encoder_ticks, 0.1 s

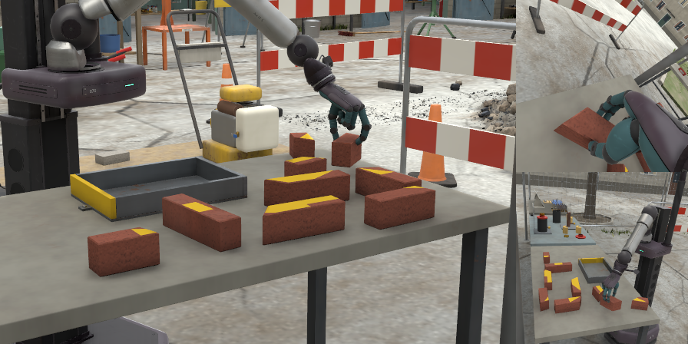R joints -42 61 -19 72 9 14 16, 655 336 892, 0 0 -100, 97 24 0, 42, tips 15 19 125, 24 75 126, 7 76 126, -10 41 57, -22 41 52. Torso joints 734. Base. Camera 1744 -1405 1340, -60 76 -25, 79 62 0
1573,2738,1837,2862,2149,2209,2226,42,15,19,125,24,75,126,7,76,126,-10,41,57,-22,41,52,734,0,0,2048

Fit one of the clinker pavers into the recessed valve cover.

1564,2621,1816,3007,2144,2187,2225,27,18,52,114,21,56,121,5,57,120,-10,42,56,-22,42,51,735,0,0,2048
